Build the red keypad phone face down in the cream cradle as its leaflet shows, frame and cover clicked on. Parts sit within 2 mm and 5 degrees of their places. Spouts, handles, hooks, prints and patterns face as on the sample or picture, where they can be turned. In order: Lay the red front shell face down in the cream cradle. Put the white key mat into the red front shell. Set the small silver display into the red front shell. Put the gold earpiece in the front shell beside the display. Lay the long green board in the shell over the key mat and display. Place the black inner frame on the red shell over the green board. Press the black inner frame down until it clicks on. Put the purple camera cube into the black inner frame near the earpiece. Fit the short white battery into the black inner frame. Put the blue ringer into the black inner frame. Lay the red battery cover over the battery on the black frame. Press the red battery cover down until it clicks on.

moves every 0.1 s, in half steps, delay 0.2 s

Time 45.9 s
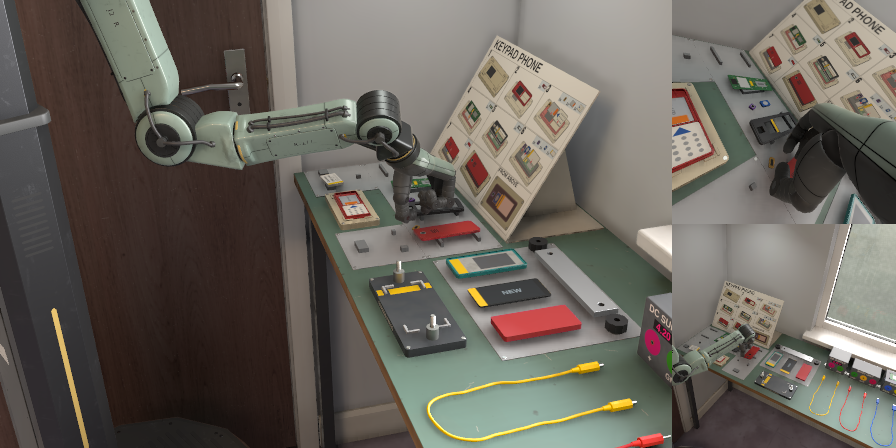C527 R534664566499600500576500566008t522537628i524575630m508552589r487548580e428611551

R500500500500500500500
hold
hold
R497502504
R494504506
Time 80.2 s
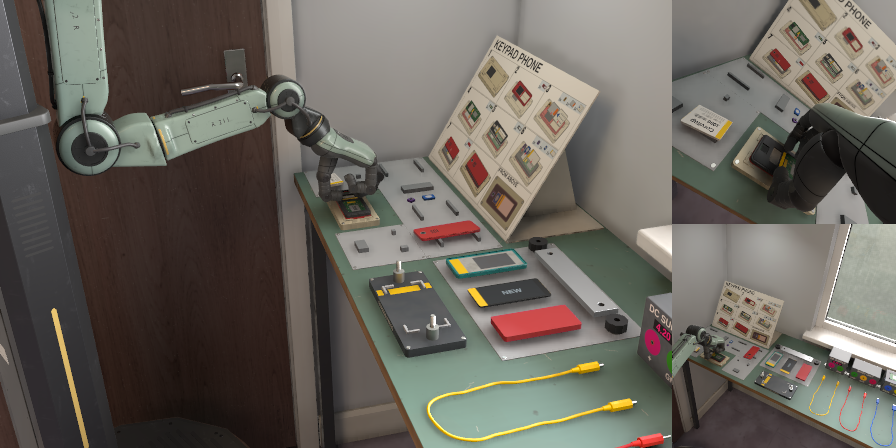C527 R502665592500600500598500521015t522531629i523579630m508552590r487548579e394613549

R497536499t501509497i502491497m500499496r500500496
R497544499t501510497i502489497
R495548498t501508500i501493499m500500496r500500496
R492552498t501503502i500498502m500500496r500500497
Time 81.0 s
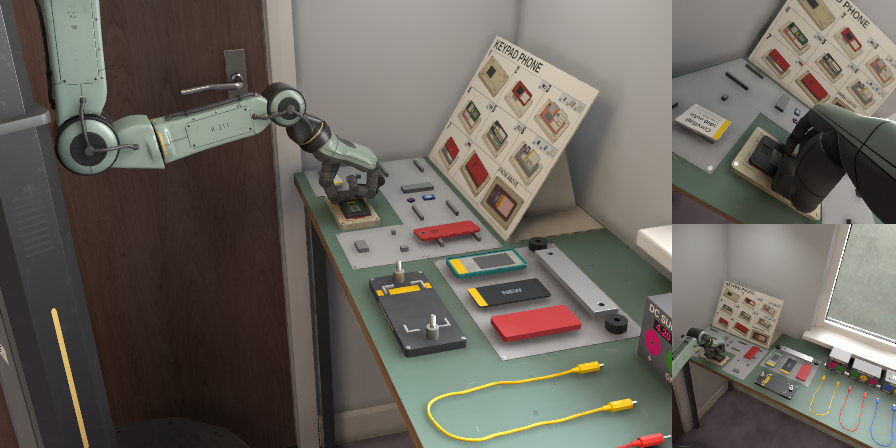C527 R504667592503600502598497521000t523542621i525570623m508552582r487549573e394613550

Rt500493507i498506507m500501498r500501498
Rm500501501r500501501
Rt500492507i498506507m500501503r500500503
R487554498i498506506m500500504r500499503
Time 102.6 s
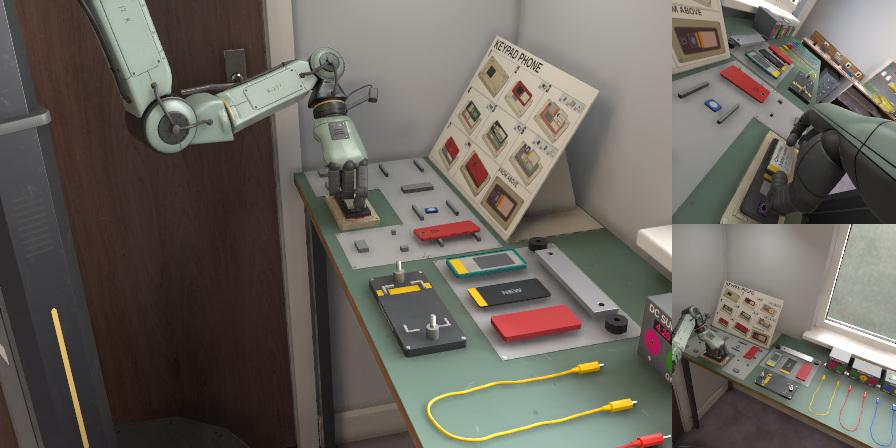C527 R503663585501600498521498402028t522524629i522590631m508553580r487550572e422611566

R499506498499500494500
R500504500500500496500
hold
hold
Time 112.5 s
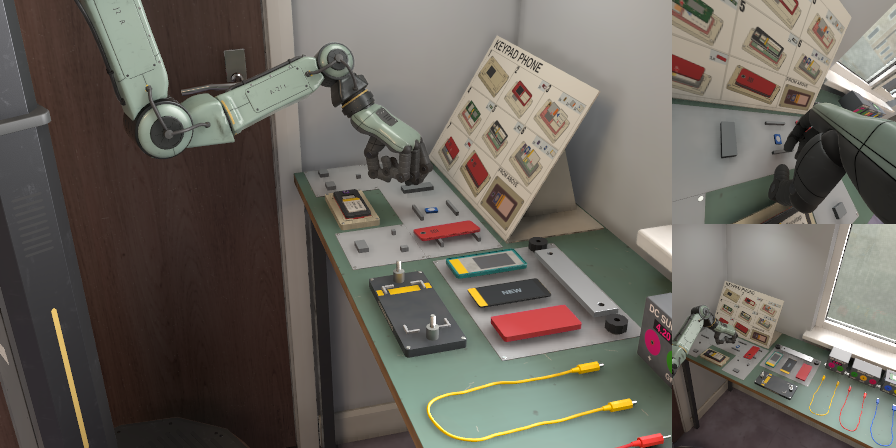C527 R526658591500600499590500456013t522534628i523579631m507552589r487548579e421612562

R533500509500464500500
R533502509500464500500
R531506510502464499500
R531512510502466499500
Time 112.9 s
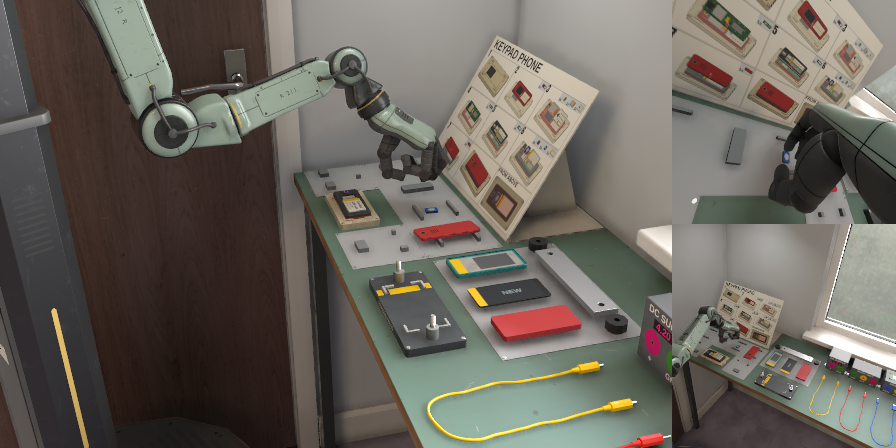C527 R533658594499600499598500482013t522534628i523579631m507552589r487548579e424611562

R530520509502468499500
R526522506502472499500
R519520505502478499500
R511516503499486498500
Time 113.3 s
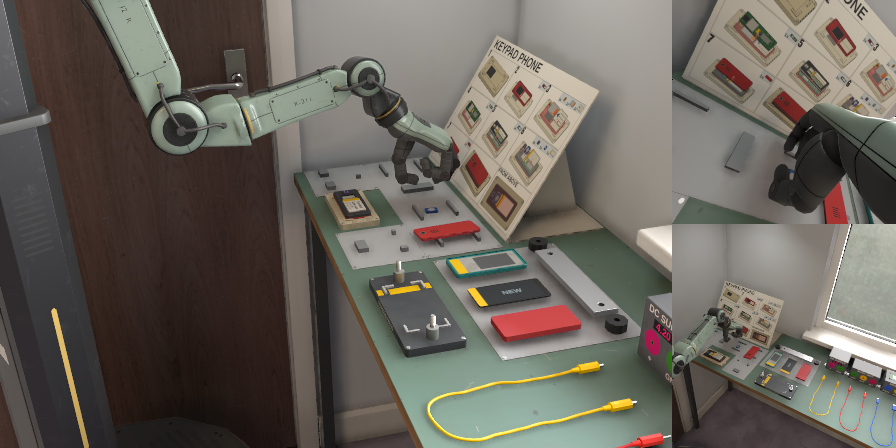C527 R540661596500600500600500508013t522534628i523579631m507552589r487548579e428610562

R505512502499494498500
R501506502502498499500
R500502500
R500500500500500500500
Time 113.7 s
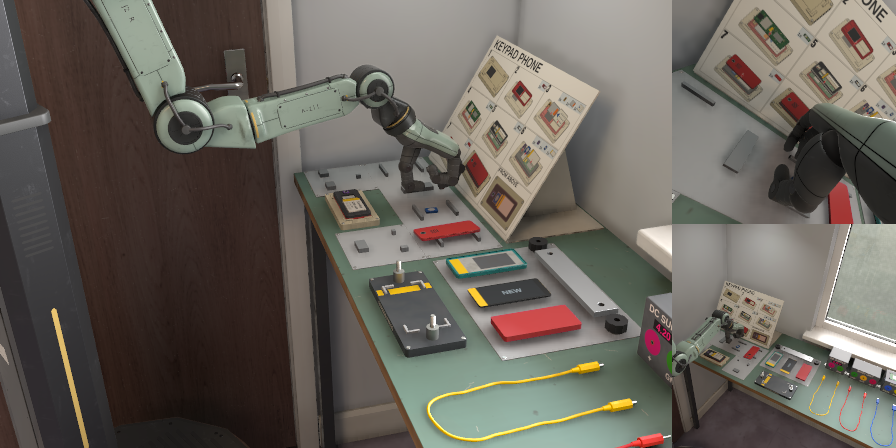C527 R542664596500600499598500517013t522534628i523579631m507552589r487548579e431610562

hold
hold
R500494500t500503500i500496500
R500488500500496500500t500501500i500498499
R501484497500490500500t500503499i500497498m501500497r500501497
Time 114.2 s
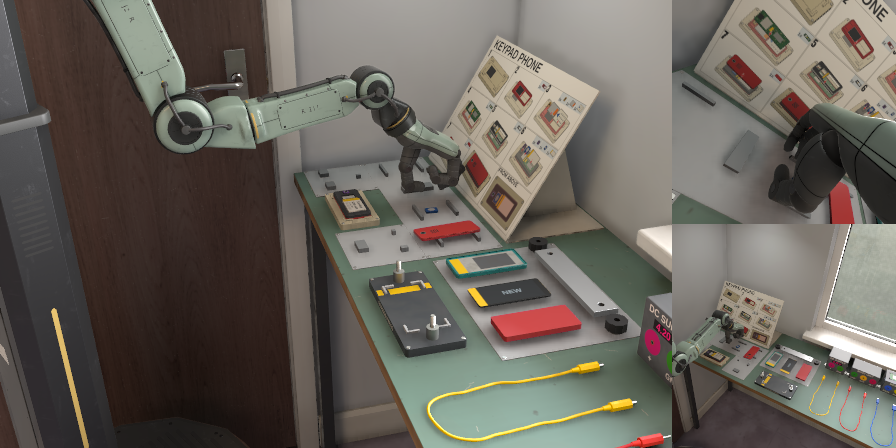C527 R542664596500600500598500518013t522534628i523579631m507552589r487548579e431610562

R502486495500484500500t500501500i500498500m500501500r500500501
R502490495500474500500t500499500i500499500r500500501
R503494494500466500500t500501500i500498500m500500498r500500499
R502498492500464500500t500501500i500500501m500500501r499500500
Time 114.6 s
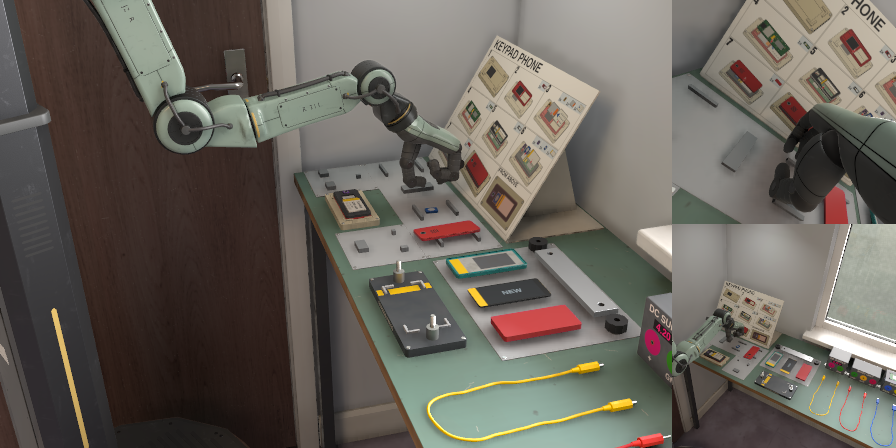C527 R542661596500600500597500525009t522536628i524576630m508552588r487549578e431610561

R502502492501464502500t500501500i500499500m500500501
R502502492501464502500i500501500r500500502
R502498492500462500500t500501501m500500501
R502500492500462500500
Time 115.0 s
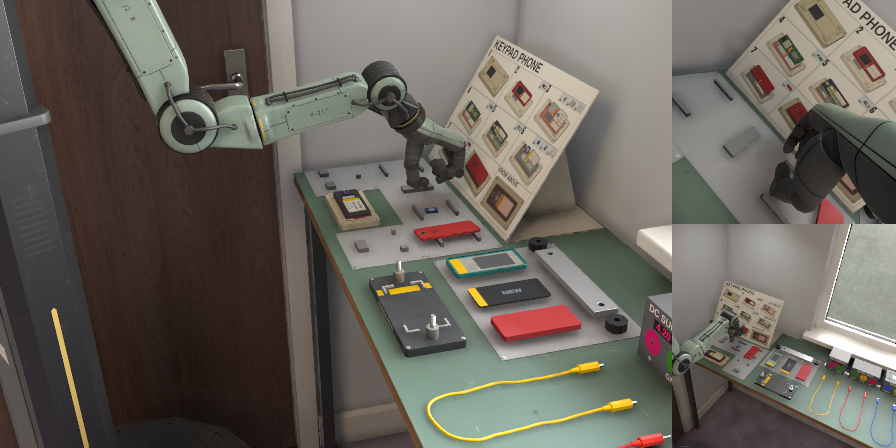C527 R543661594500600500587500550008t522537628i524575631m508552589r486548579e435609559

R502500492500462500500
R502500492501464502500
R502500492501464502500i500499500
R502500492500462500500
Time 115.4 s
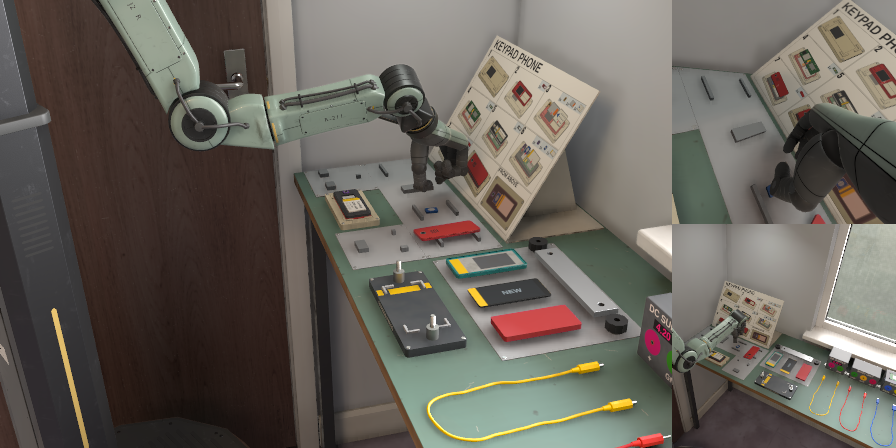C527 R544661593501600499569500573007t522537629i524576630m508552589r487549580e441607558

R502500492500462500500
R502500492500464500500
R504498491500464500500
R502498492501462502500
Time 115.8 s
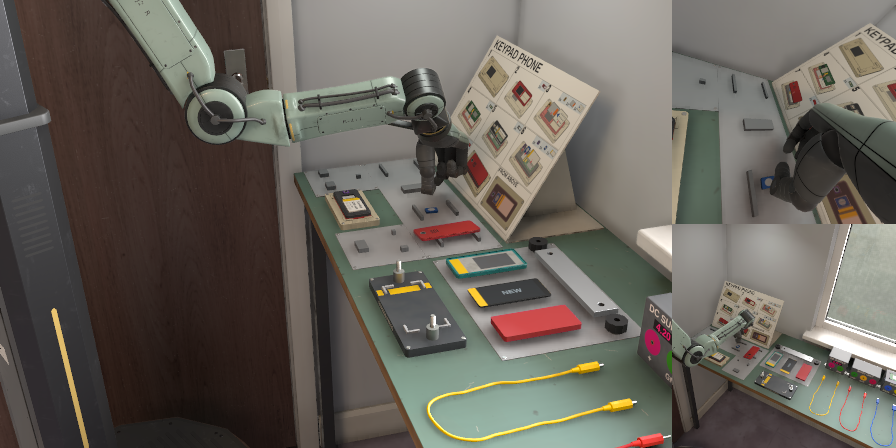C527 R544661591500600500545500589007t522538629i524575630m508552589r487549580e449604556

R503500494501462502500
R502502492498464501500
R502502492498464501500
R502504492500466500500
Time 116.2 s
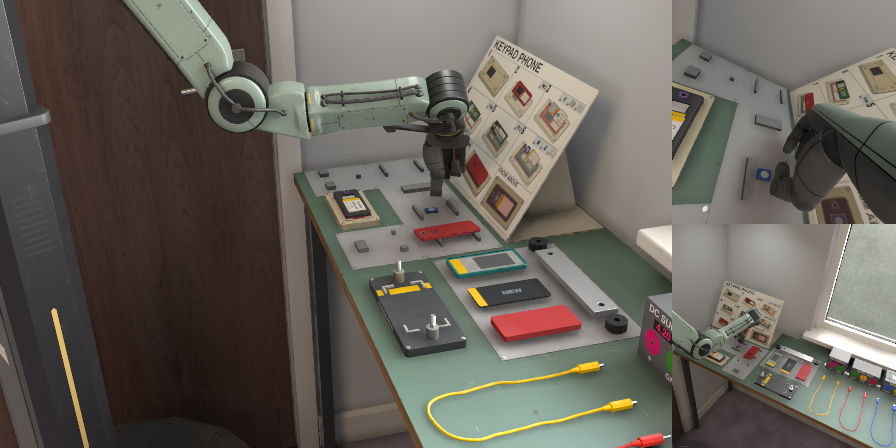C527 R544661589500600500522500598007t522538629i524575630m508552589r487549580e458599555

R503508494500468500500
R502512495500474500500
R501512497500482500500
R499510498498490501500
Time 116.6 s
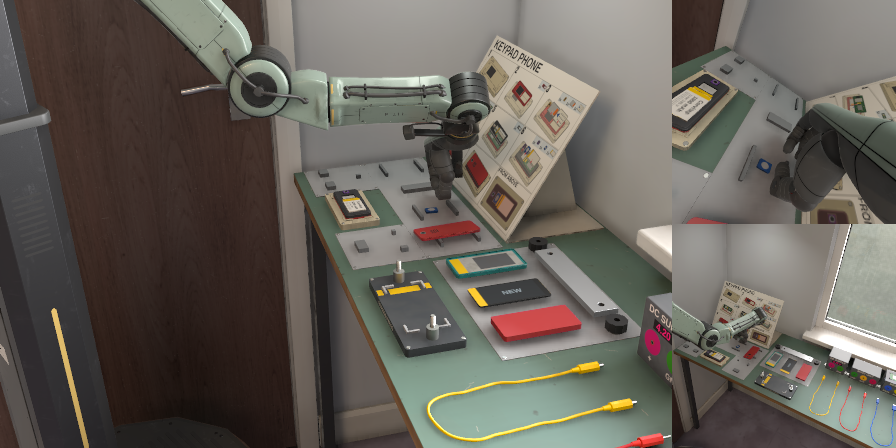C527 R545662587501600500491500600007t522538629i524575630m508552589r487549580e468592555

R499506498
R500502500500498500500
hold
hold
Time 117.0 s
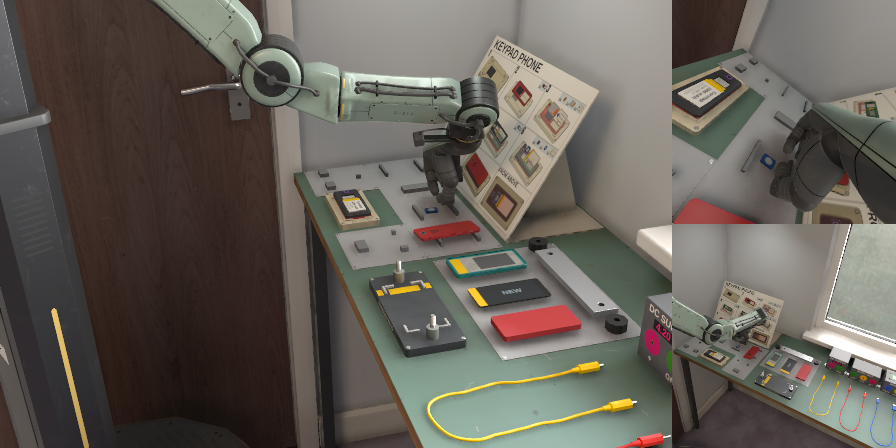C527 R545664587500600500482500598007t522538629i524575630m508552589r487549580e472589556

R500500500
R500500500500502500500
R497500499500504500500
R495500498500506500500
R493502495500510500500
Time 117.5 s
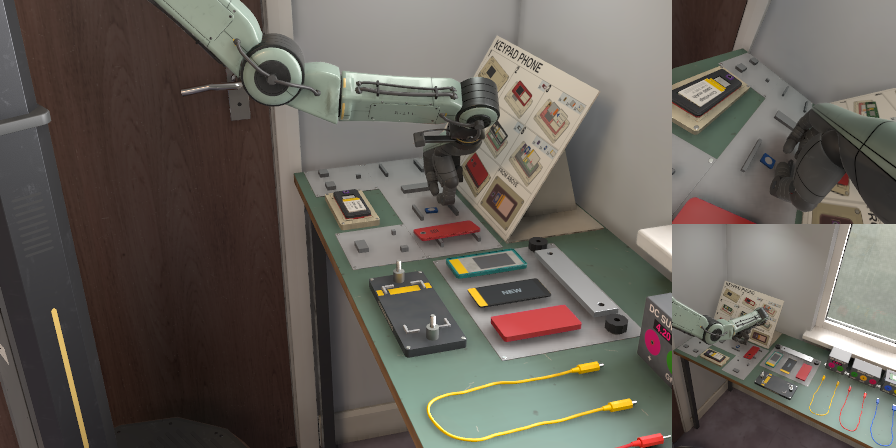C527 R545664587500600500482500598007t522538629i524575630m508552589r487549580e472589556

R487506493500516500500
R488514495500514500500
R491518496500510500500
R495520498500506500500
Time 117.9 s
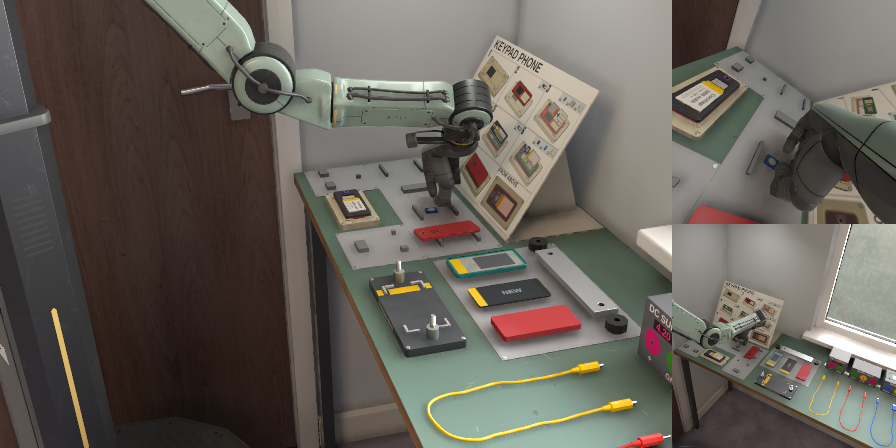C527 R544665586500600500488500599007t522538629i524575630m508552589r487549580e467593555

R497520499500504500500
R498514501
R500508500
hold
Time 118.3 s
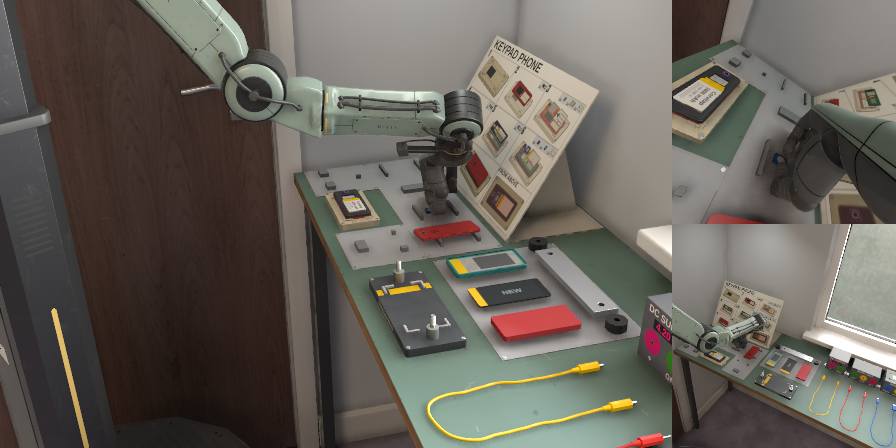C527 R542669586500600500495500600007t522538629i524575630m508552589r487549580e465594554

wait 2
Rt500502499i500497500
Rt500504499i501495500
hold
Rt500503500i501495500
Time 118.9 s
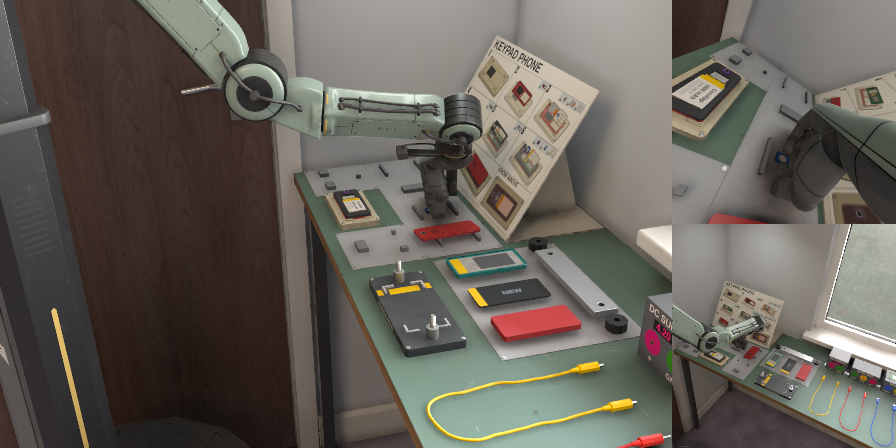C527 R542670585500600500496500600006t522538629i524575630m508552589r487549580e465594554

Rt500499500i500498500
Ri500499499m500500499r500500499
Rt500501498i500498498m500500496r500500496
Rt500503499i500497499
Rm500500496r500500496
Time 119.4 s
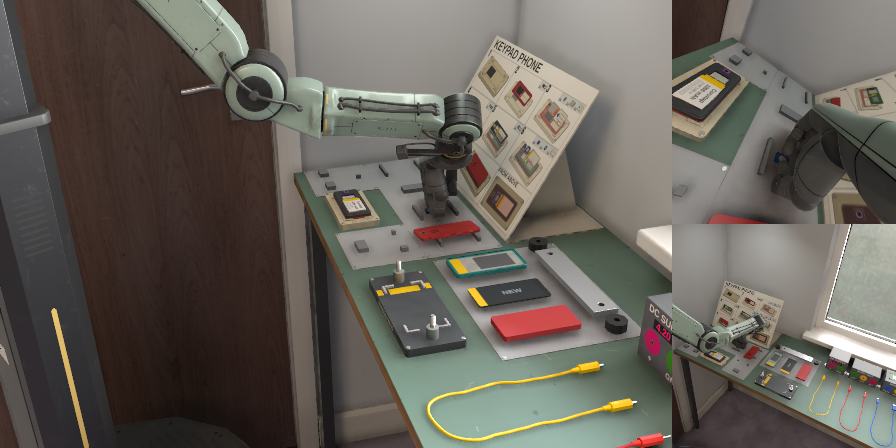C527 R542670585500600500496500600002t522540629i525570631m508552589r487549580e465594554

Rm500500496r500500497
Rm500500496r500500497
Rm500500497r500501497
Rm500500498
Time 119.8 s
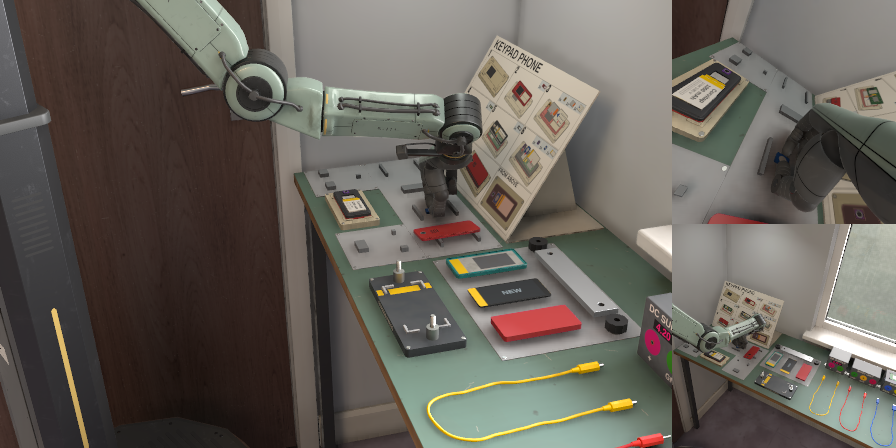C527 R542670585500600500496500600002t522540629i524570631m508553584r487549575e465594554

R500494500
R500482500
R498470501
R494458501
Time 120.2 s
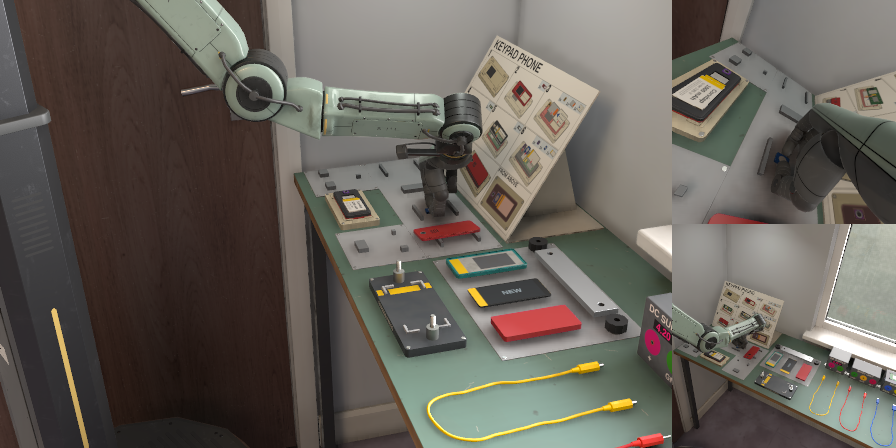C527 R542670585500600500496500600002t522540629i524570631m508553581r487550572e465594554

R484456504500498500500
R466464509501496502500
R442476516501496502500
R423486522500494500500
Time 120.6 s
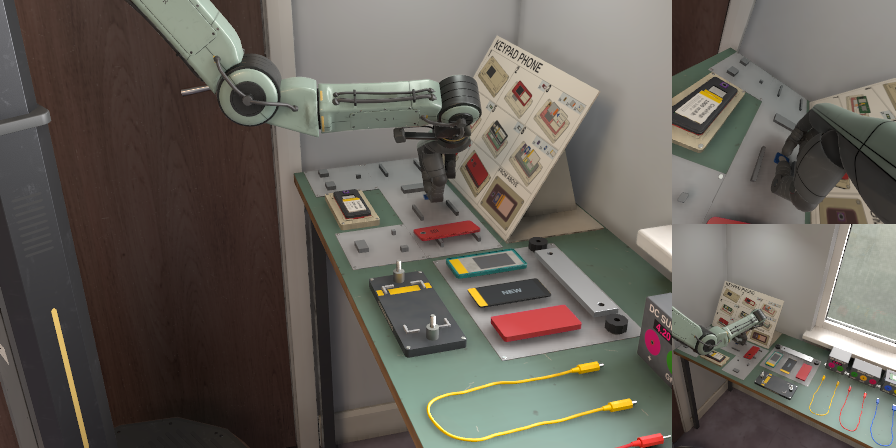C527 R541661586501600500495500600002t522540629i524570631m508553581r487550572e461597555

R412494523500492500500
R408500523501492502500
R411508524501494502500
R417514523501494502500
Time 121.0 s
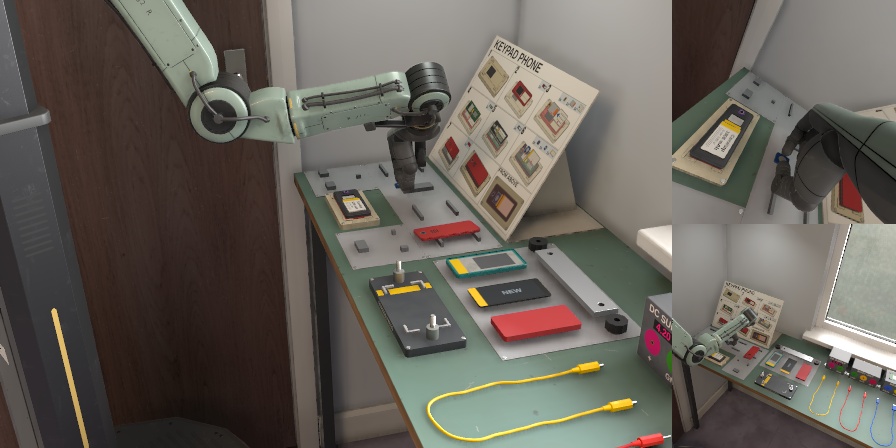C527 R525657590501600500491500600002t522540629i524570631m508553581r487550572e447604556

R428518519499494503500
R446520514499494503500
R466516509
R484512504
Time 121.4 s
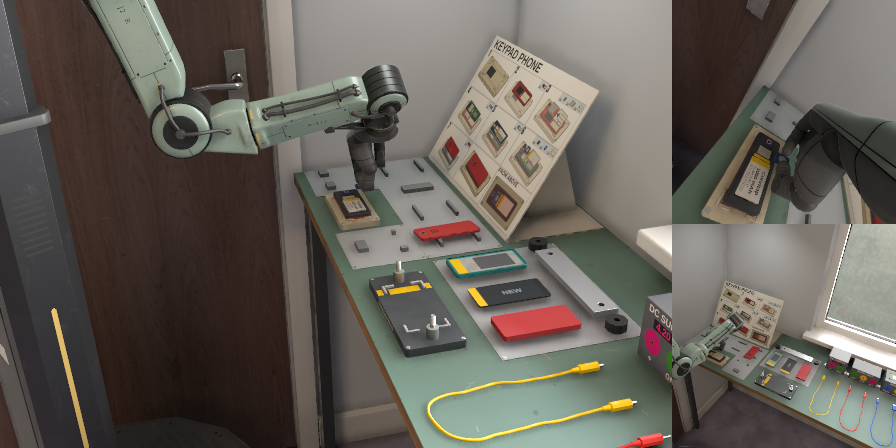C527 R507660595501600500486500599002t522540629i524570631m508553581r487550572e431610557

R494506501
hold
R500500500
hold
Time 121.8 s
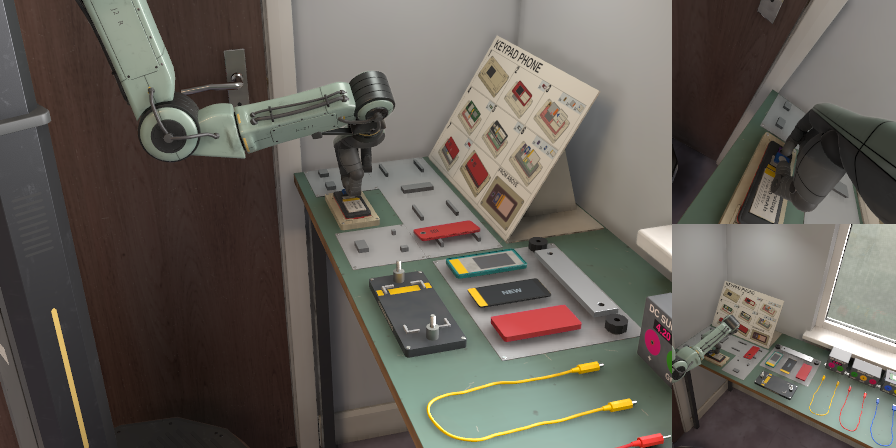C527 R502663596500600500485500599002t522540629i524570631m508553581r487550572e427611557

hold
R500504500
R500506500501500502500
R500508500
R503508501501498502500
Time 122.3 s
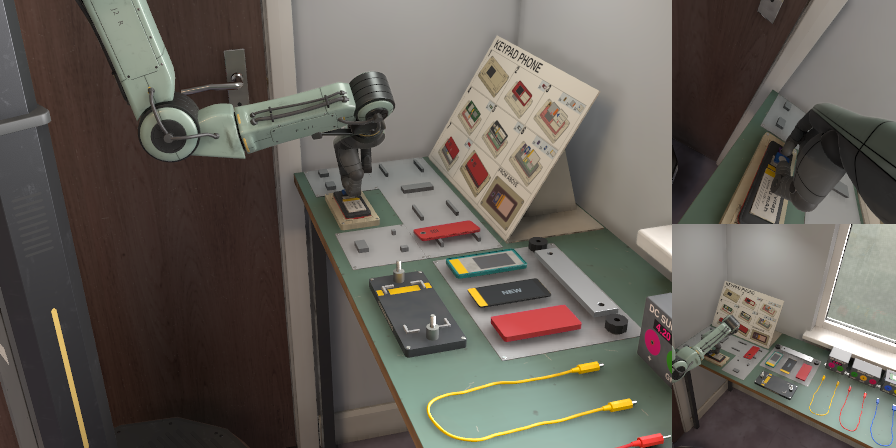C527 R502663596500600500485500599002t522540629i524570631m508553581r487550572e427611557

R503506501501498502500
R500502500501500502500
R500500500
R500500500
